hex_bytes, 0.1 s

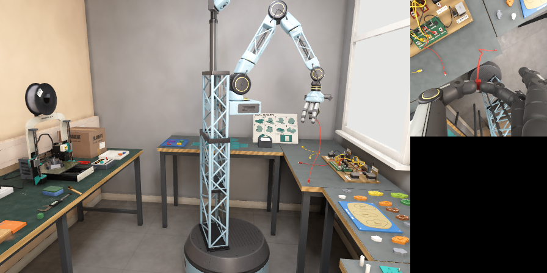R 671 271 1730, -5 100 -8, -62 -10 -78, 5, tips 0 -16 157, 30 94 176, 0 12 160, -30 95 176. Base. Camera 635, 0 21 98, 100 0 0

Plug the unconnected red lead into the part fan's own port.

80F7238577FF7F980FFFF800800800800800800800800800800800800800800800
